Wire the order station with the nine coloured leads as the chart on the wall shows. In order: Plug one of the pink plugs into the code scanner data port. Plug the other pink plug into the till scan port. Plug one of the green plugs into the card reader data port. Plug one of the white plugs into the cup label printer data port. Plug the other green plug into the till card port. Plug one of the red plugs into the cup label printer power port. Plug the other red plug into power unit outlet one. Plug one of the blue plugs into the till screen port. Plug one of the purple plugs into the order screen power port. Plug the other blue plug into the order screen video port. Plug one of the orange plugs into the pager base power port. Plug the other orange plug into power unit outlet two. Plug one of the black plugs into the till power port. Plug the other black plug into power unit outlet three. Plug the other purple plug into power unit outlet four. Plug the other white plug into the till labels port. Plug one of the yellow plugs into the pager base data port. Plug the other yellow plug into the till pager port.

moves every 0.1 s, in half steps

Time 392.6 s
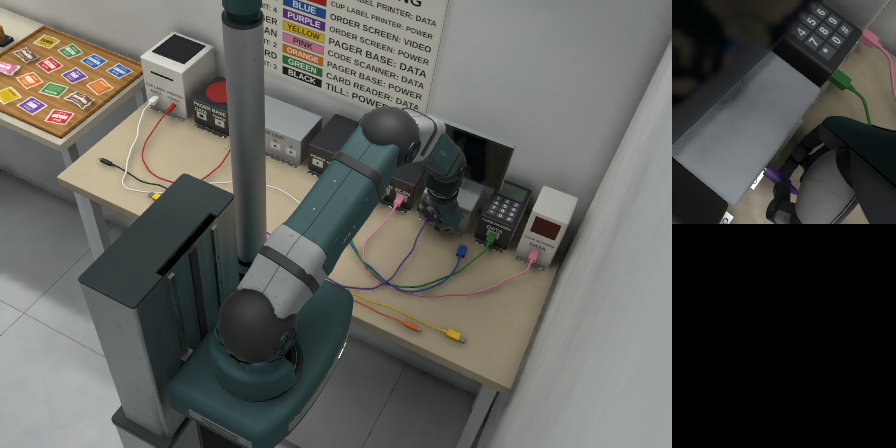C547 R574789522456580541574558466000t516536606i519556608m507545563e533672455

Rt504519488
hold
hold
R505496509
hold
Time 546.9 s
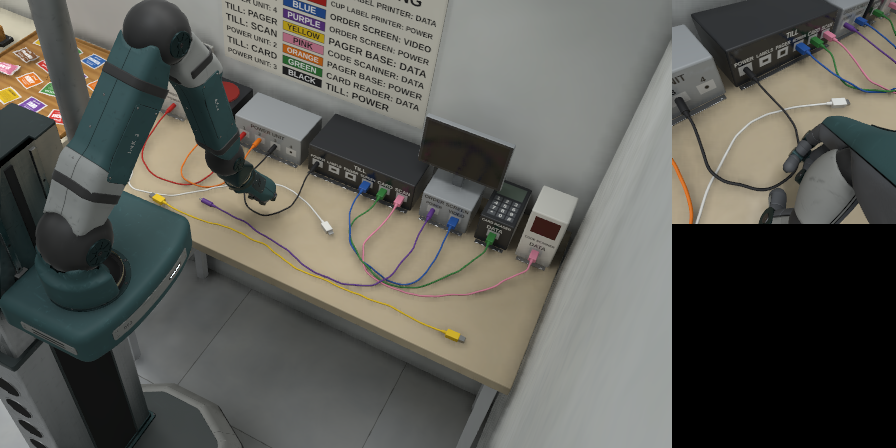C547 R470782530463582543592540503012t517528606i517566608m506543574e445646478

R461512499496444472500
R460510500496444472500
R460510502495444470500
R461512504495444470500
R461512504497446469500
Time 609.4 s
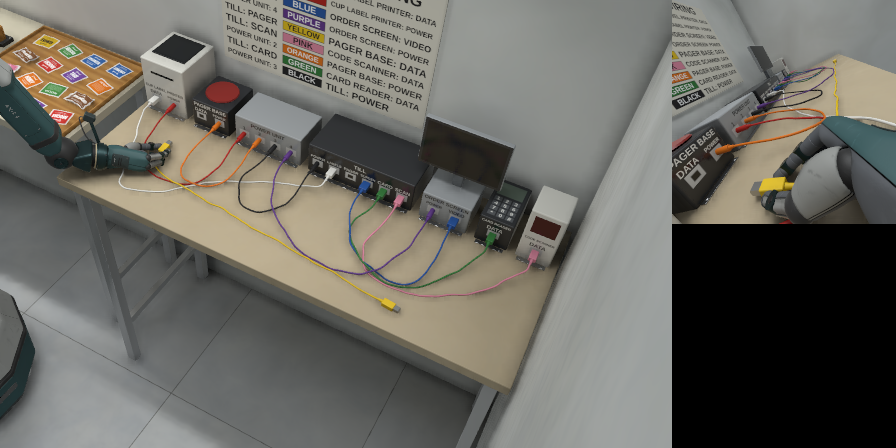C547 R414793577558534574579500439005t516532624i516560626m506544568e320701546

Rt500507499i501492498
Rt500508498i501491497m500500499
R502496499t500506499i501492498
R500490500
R500482500m500500499
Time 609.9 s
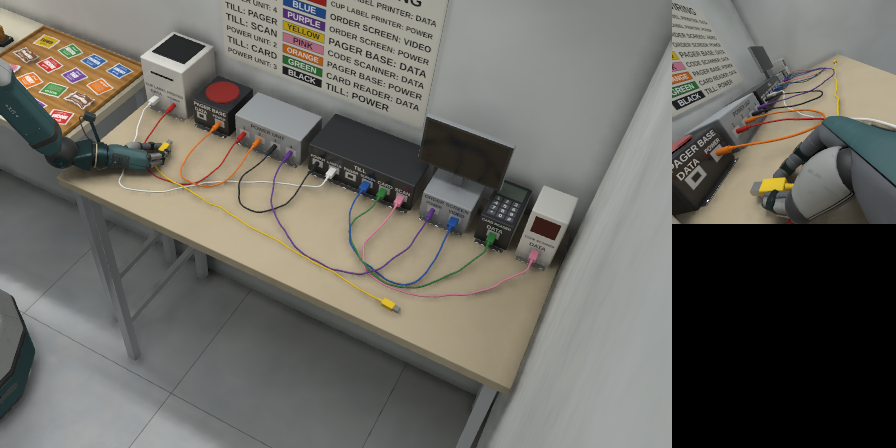C547 R414793577558534574579500439006t515531625i516559626m507544567e320700546

R500478500
R499476498
R500472500
R500482500
hold
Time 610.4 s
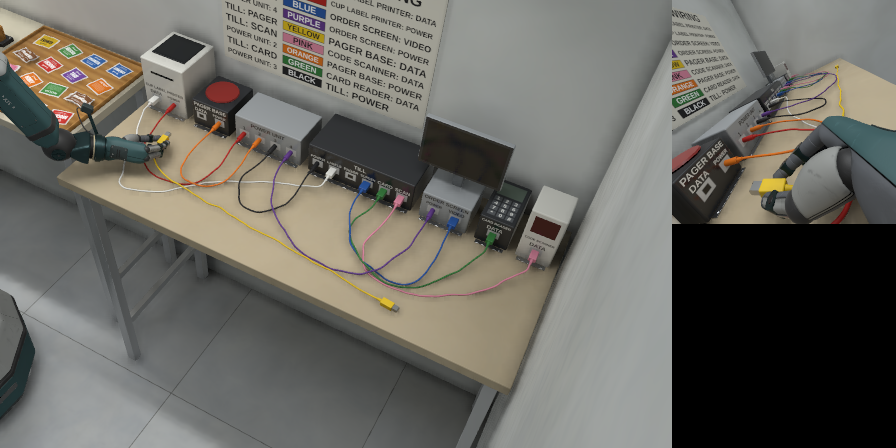C547 R414787577558534574579500439006t515531625i516559626m507544566e319695545

hold
hold
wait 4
R508486504497498503500
R519474510492498507500
R535472521486494509500t500508498i501492498
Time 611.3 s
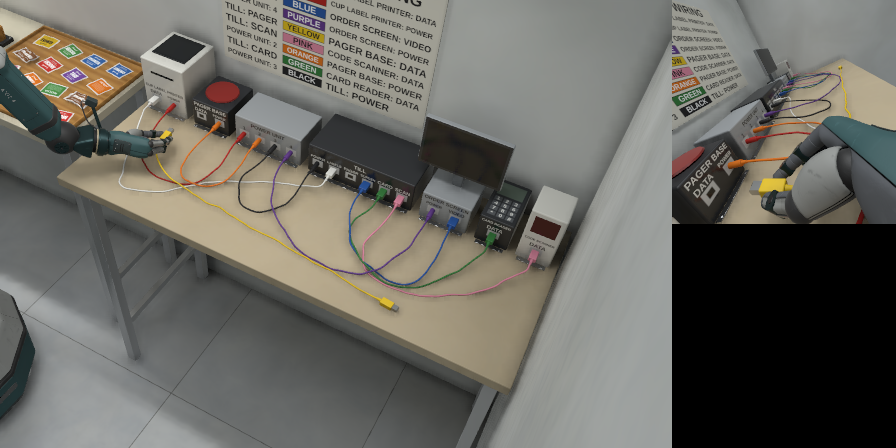C547 R416784578556538574579500439006t515531625i516559626m507544566e319692545

R548480532483492512500i501493498
R550496539485492512500t501508498i502492498
R545510543488492509500t501509498i501491497m500500499
R536514540491492505500t502510497i502490496m500500498
R525514529493494505500t501512497i501488496m500500497
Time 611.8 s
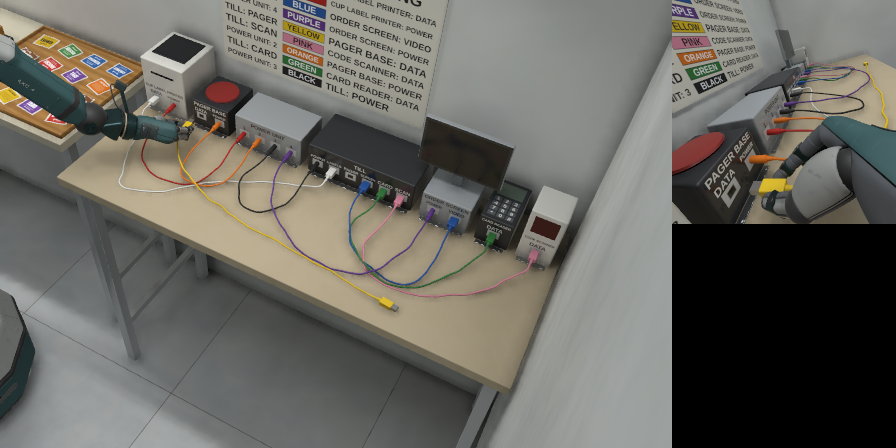C547 R429785590546552572584500446005t515531625i516558626m507544565e319697549

R514508514t501513496i502488496
Rt501514496i502487496m500501498
R500500500t501510497i501490497
Rt501507499i501493498
Rm500499502
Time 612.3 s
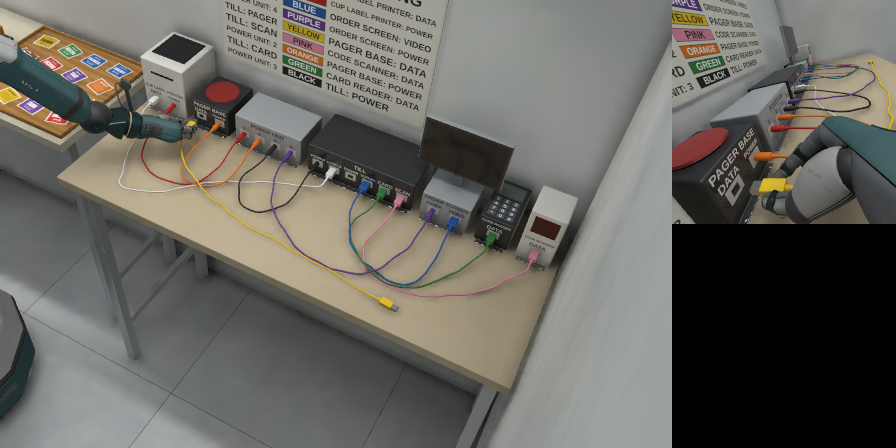C547 R430785591546553572584500446006t515531625i516559626m507545563e319700549

R504500505499500504500
R509502512500500506500
R510504516498500507500
R510502516498498507500
R507500514
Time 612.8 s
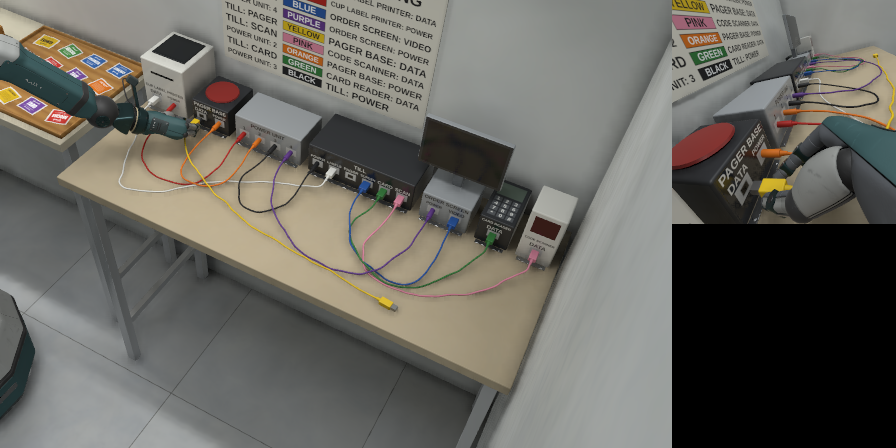C547 R432786595542556572585504447006t515531625i516559626m507544565e319702550

R507500512
R508500510
R507500508500500500500
R505500507
R504500505500500500500
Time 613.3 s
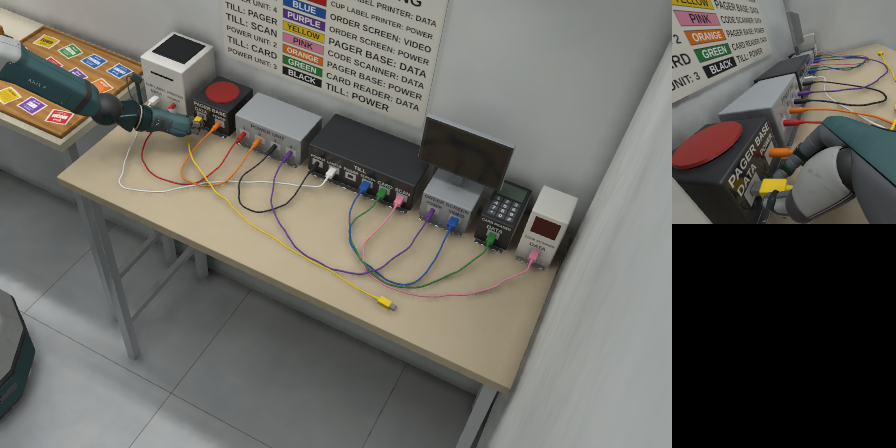C547 R433786597541555572585505448005t514531625i516559626m507544565e319705551

R501500504t502509497i501492497m500500501
R501500504t503510497i502490497m500501500
Rt503511497i502489497m500501499
Rt503512497i502488496
R501500502500500500500t504516495i503483494m500500499
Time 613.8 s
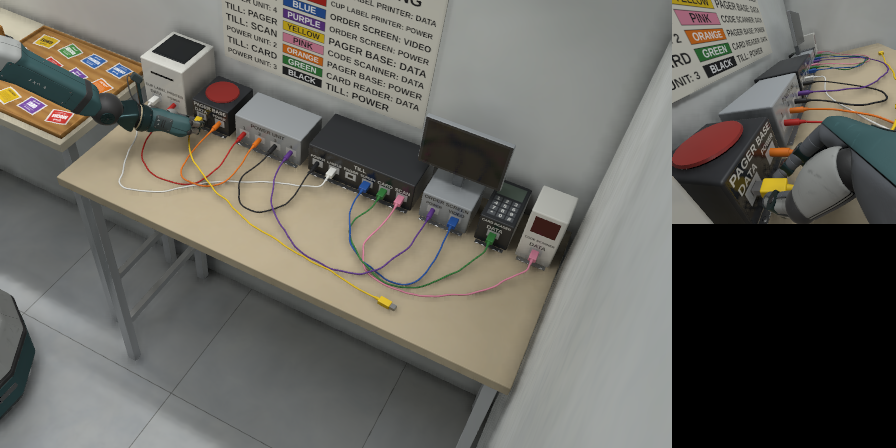C547 R433786597541556572585505448005t514532625i516559626m507545564e319706551

R499498503501502504500t505527489i505473487m500499500
R498498505505504507500t506537483i507464480
R498498507504502505500t506537482i507464479m500500499
R500500511
R501500515
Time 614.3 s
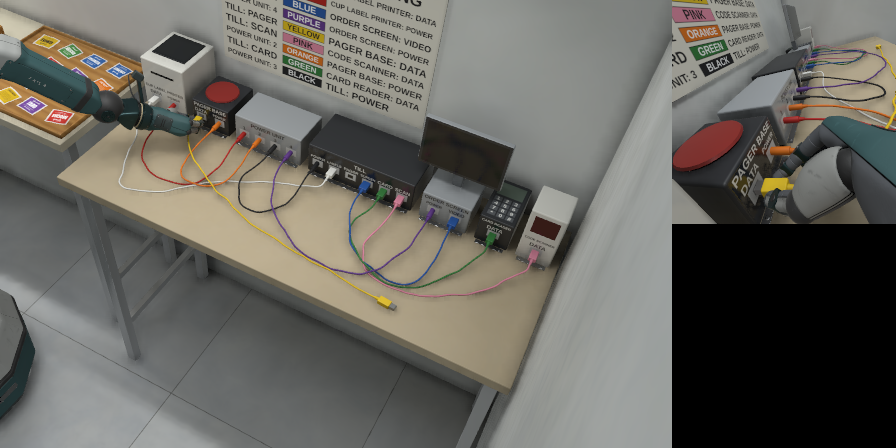C547 R433786598540555573584509447003t513534624i516558626m507545563e319705552

R502500516500498500500i508464480
R502500516
R500500519500498500500
R501500521
R502500523500498500500t509535483
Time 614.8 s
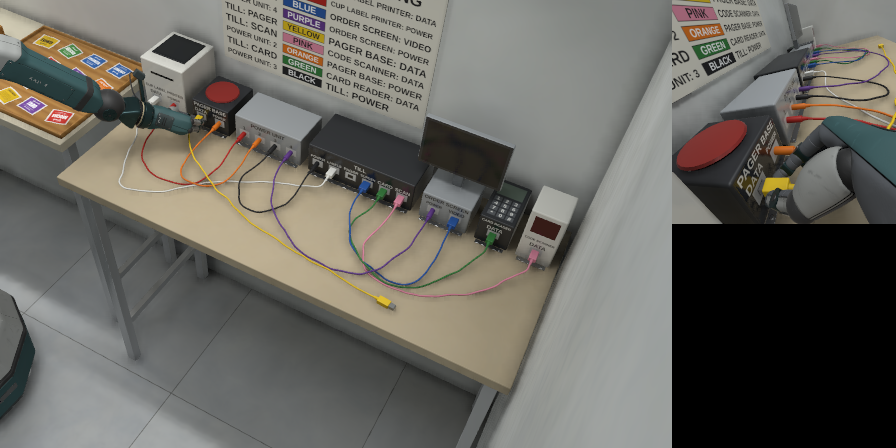C547 R434786599540555573584509447003t512534624i516559626m507545563e319706552

R500502523
Rt507535483i508463479
R501502521
hold
hold
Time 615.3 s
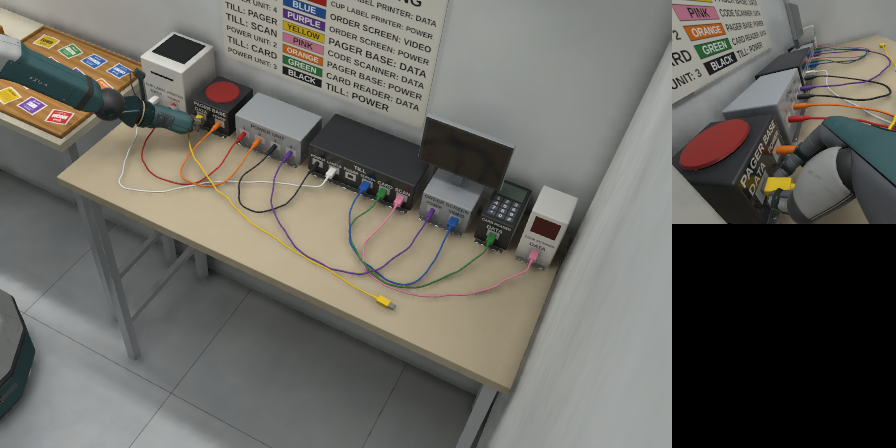C547 R434786600539555573585510447002t511535623i515560626m507545563e319707552

R497502514501500502500
R492502507
R492502507501500502500
hold
R497500514
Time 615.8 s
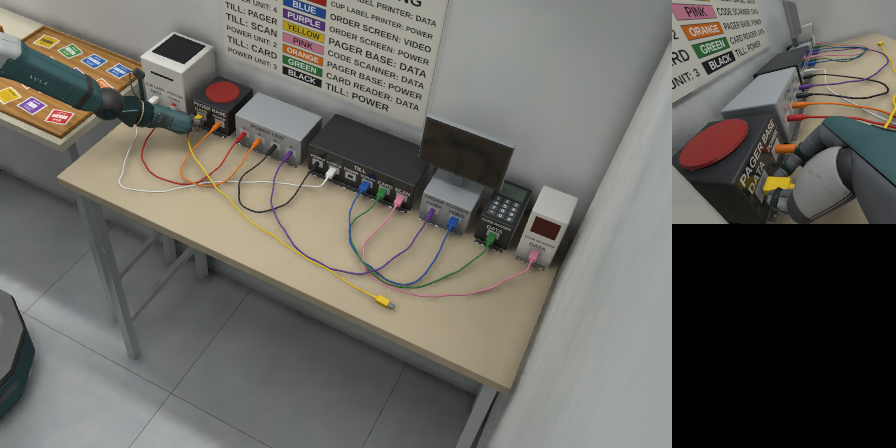C547 R433786599539555574584511447002t512535623i515560626m507545563e319705552

R497500516
R498502518
R499502522500498500500
R499500526
R501500527500496500500
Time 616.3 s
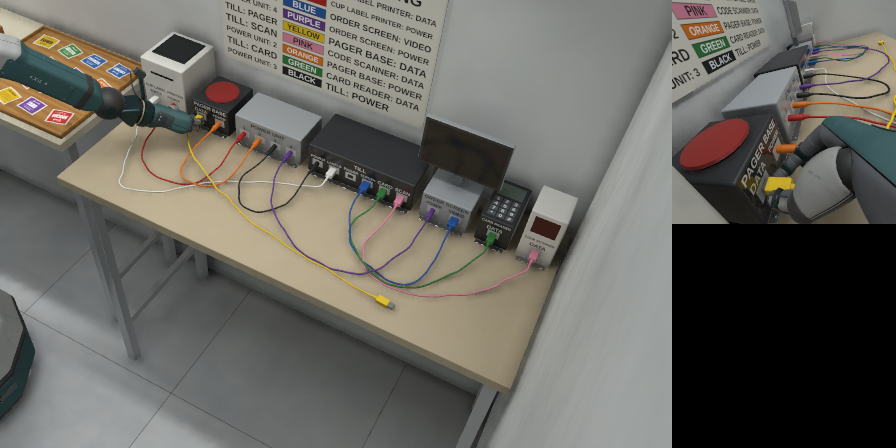C547 R433786600539555574584511447002t511536623i515560626m507545563e319706553

R501502527
hold
R498502518500498500500
hold
R501502502500500500500
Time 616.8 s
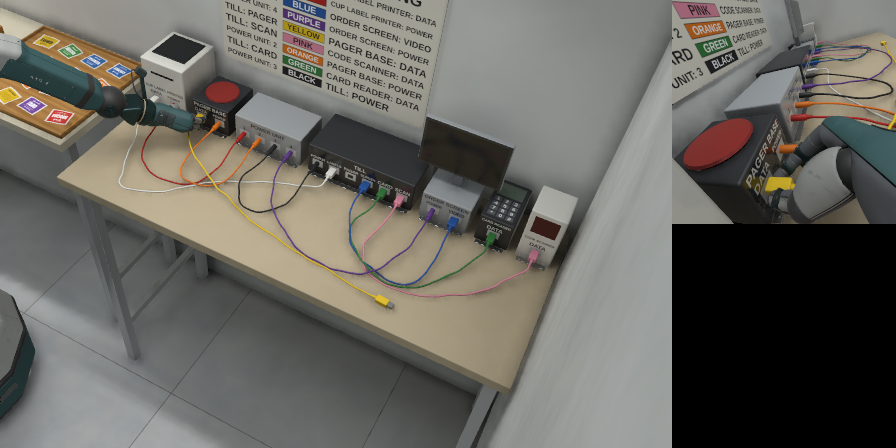C547 R434786601539556574584511447002t511536623i515560626m507545563e319707553

hold
hold
R500500506
R500500500500500500500 B500500500
hold
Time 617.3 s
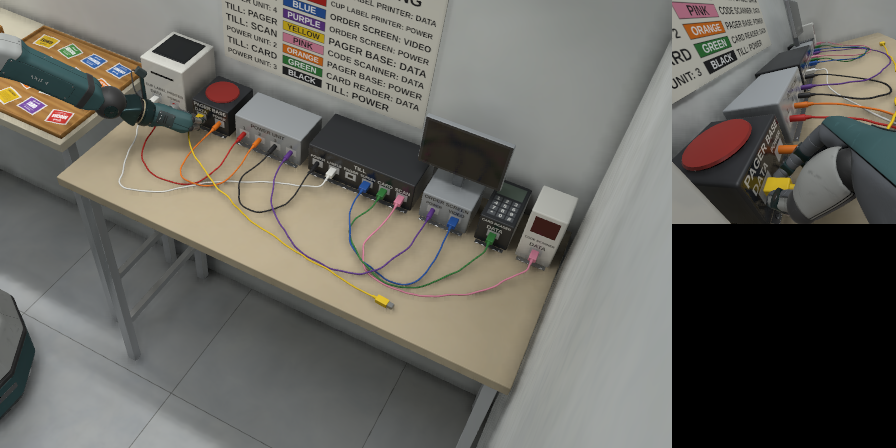C547 R434786600539556573584511447002t511535623i516560626m507545563e319706553

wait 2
R501500502t507533485i507464481
Rt503517494i503481493
Rt500500499i500501500
R499500504t500498500i500503500
Rt500497500i499505500
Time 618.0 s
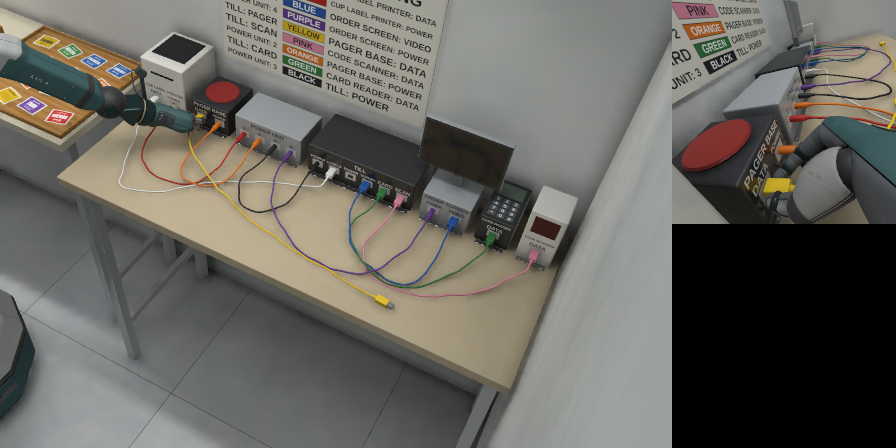C547 R434786600539556573584511447006t511533623i515561626m507545563e319707553

Rt502492500i500509499m500499503
Rt503492500m500498504
Rt503495500i500504499m500499507
R499500498t502499501i500499500m500500506
Ri500498500m499500506
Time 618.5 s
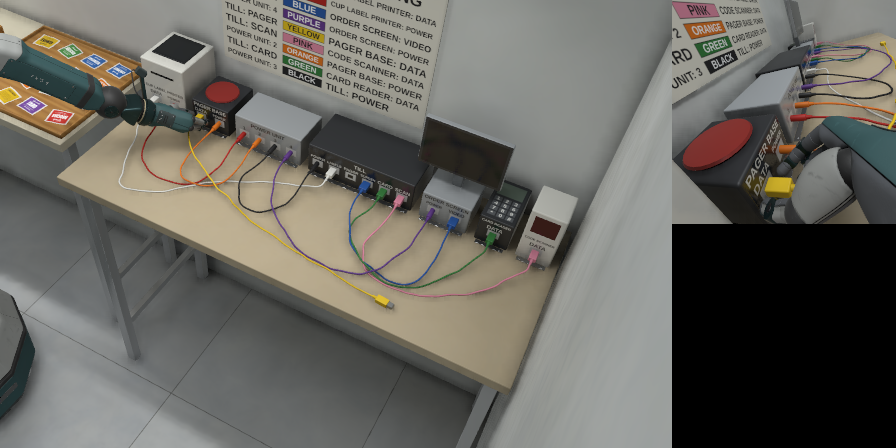C547 R434786601539556574584511447016t514525624i515569625m507543570e319707553

Rm499500502
Rt501501500m500500502
Rm500500502
hold
R495492498
R488478491499500503500
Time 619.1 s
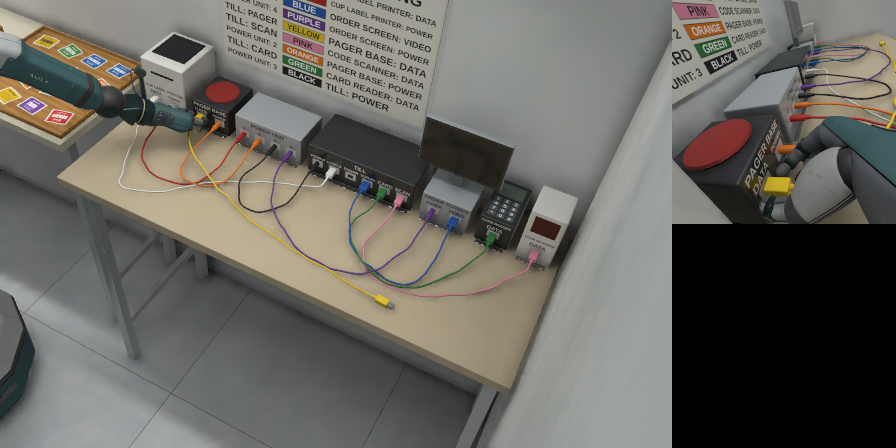C547 R433785600539556573584511447014t515527624i515568625m506543574e319706553

R472468482497502510500
R453470475495502517500
R430474470493500522500
R408480469491500527500
R396482472488498532500
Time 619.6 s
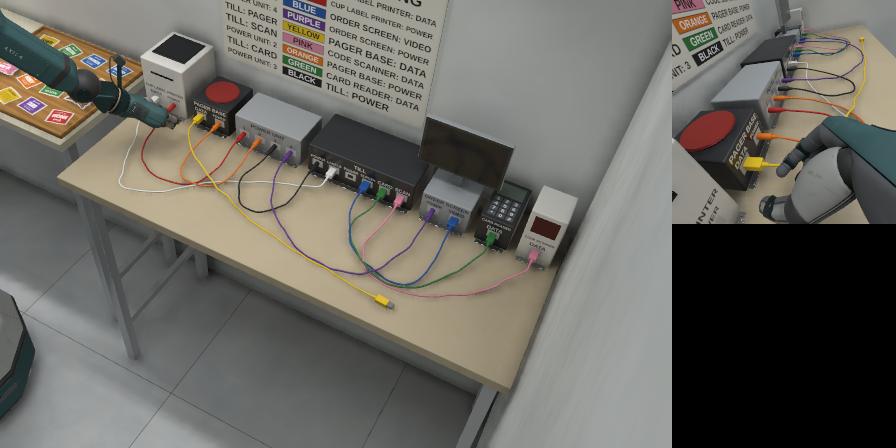C547 R418779593530564570581521445014t515527624i515568625m506543574e314682550

R392484473489498534500
R398486475489498534500
R406488476490498531500
R420490480491498527500
R435494485493498522500
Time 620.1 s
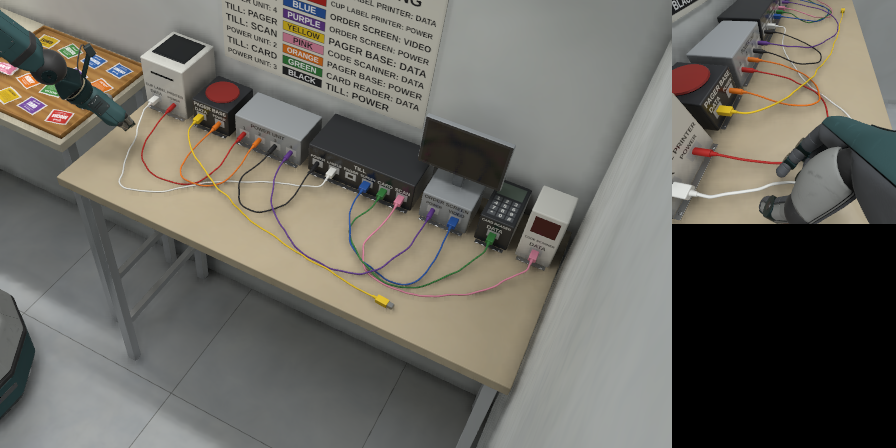C547 R390775585509576564573538443014t515527624i515568625m506543574e305663548

R459496492495498515500
R482498496
hold
hold
hold
B502500500
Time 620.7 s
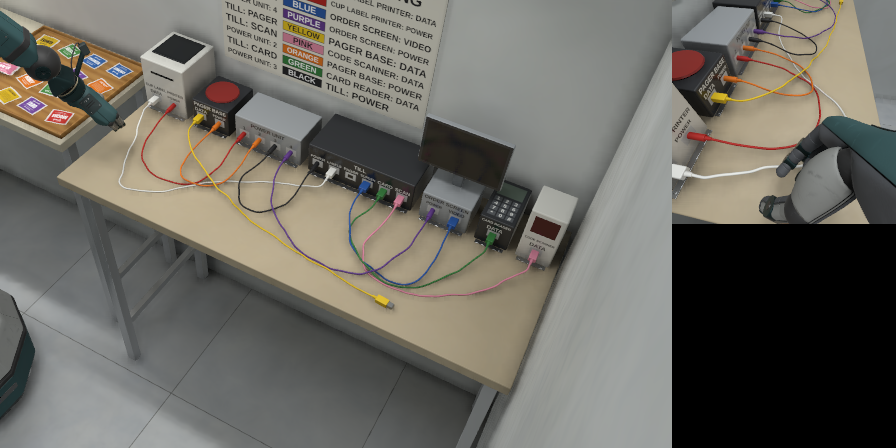C547 R386775585506578562572540443014t515527624i515568625m506543574e303660547

B506500500
B511500500
B517500500
B523500500
B528500500
